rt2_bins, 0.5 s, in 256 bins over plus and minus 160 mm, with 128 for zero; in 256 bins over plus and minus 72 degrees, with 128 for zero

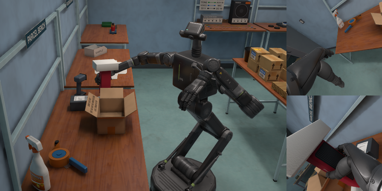R 441 -471 211, 17 98 1, 98 -17 8, 68, tips 16 2 124, 21 85 126, 4 85 126, -12 85 122, -28 91 109. L 376 357 349, 0 0 -100, -100 0 0, 96, tips 15 12 123, 21 -106 124, 4 -106 125, -13 -107 122, -28 -104 102. Base. Camera 1333 1306 1012, -52 -74 -42, -83 56 3

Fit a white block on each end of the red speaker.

0 128 127 115 128 131 128 115 128 128 128 128 128 128 128 128 128 128 128 128 128 128 128 128 128 128 128 128 128 0 128 128 128 128 128 128 128 128 128 128 128 128 128 128 128 128 128 128
